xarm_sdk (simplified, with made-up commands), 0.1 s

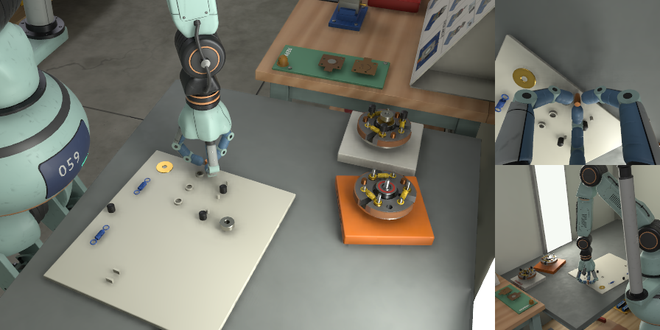R 315 95 19, 0 -1 -100, 100 9 0, 15, tips 0 -16 132, 13 8 133, -14 8 133. Base. Camera 639 -614 717, -24 70 -67, 95 32 0
arm.set_servo_cartesian([315.5, 95.4, 18.6, -179.9, 0.3, 95.2])
arm.set_gripper_position(92)
arm.move_thumb(0.0, -15.8, 132.3)
arm.move_index(13.3, 7.7, 132.5)
arm.move_middle(-13.8, 7.8, 132.6)
base.move(0.0, 0.0, 0.0)

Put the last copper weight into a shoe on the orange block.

arm.set_servo_cartesian([315.4, 95.4, 18.6, -179.9, 0.3, 95.2])
arm.set_gripper_position(37)
arm.move_thumb(0.0, -10.9, 132.3)
arm.move_index(9.3, 5.7, 132.5)
arm.move_middle(-9.9, 5.8, 132.6)
base.move(0.1, 0.0, 0.0)
